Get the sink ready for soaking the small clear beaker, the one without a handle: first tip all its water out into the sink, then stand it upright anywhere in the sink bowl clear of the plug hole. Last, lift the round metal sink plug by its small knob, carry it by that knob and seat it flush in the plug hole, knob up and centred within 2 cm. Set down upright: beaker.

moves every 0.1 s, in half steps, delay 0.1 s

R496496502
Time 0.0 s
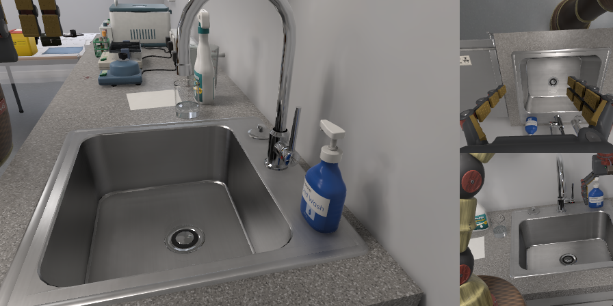C529 R446517343501600500476500597132e369398396

R498500516498500498500
R503508538496502496497
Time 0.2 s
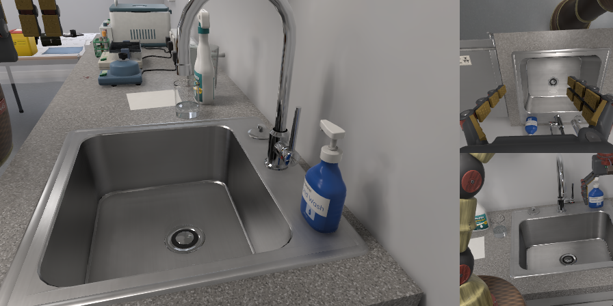C529 R446517343501600500476500597132e369398396

R506516566494502492500
R512520588492502488500
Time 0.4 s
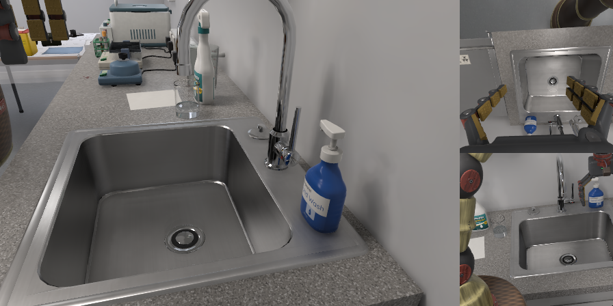C529 R446519348502600498476502597129e369397398

R513524602492502482500
R513528610495502480497
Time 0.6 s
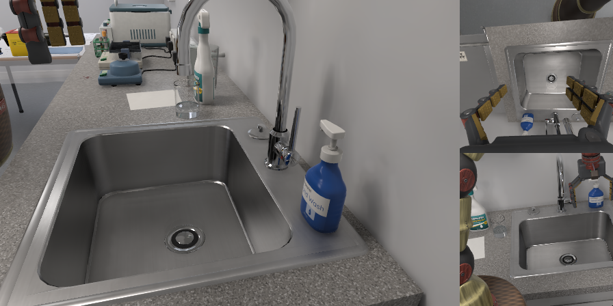C529 R448522357507600495477506597129e367395403

R513530614495502480500
R515530614497502480497
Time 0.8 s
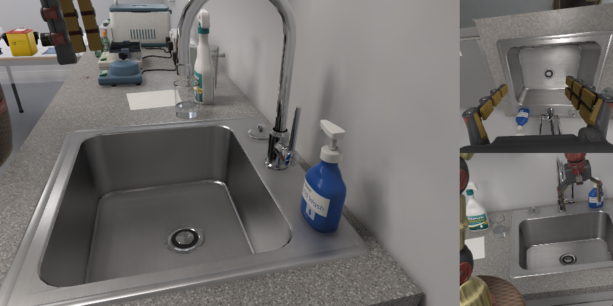C529 R449524365512599493478509597127e366393409

R517530614499502478500
R517530614501500476500
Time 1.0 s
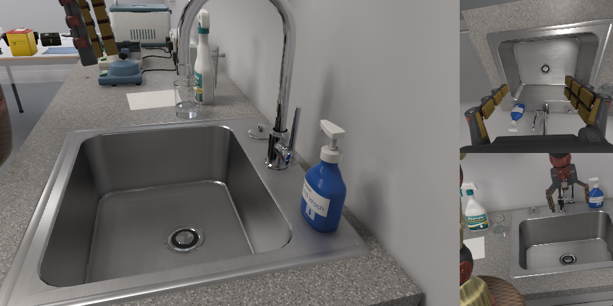C529 R451527377519598491480513597124e364392414

R517530616501498476500
R515530616503498476496
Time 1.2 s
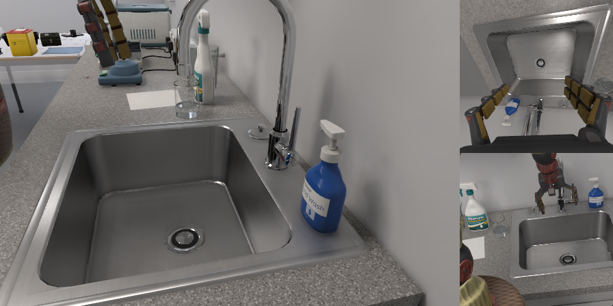C529 R453531388526596490482515597124e364391419

R515530616505498478500
R515530616507498478497
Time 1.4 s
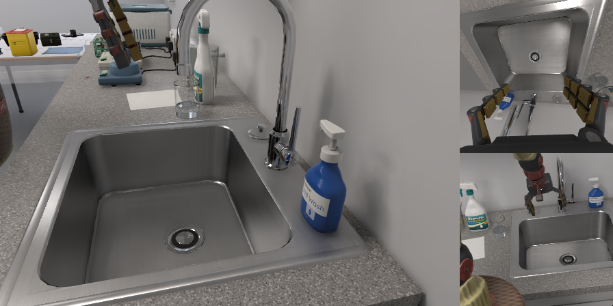C529 R456535403536593491483516597120e363392423

R517532616509498478500
R517530616511496476500
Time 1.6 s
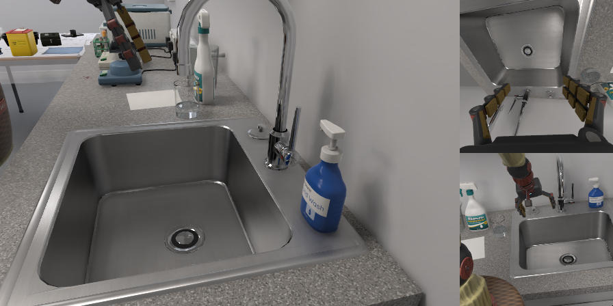C529 R457538414543590493484516597118e364393427

R517530618511496476500
R517530622513496476496
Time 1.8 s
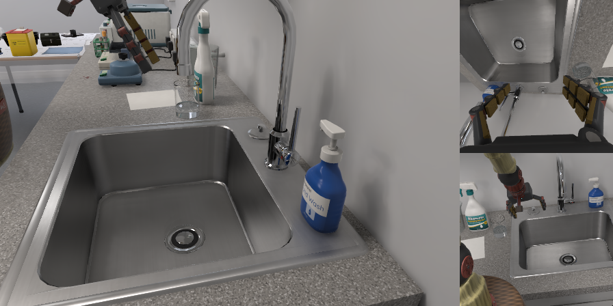C529 R459542425550587496484514598118e366395431

R517532624515496478500
R517530622517496478500
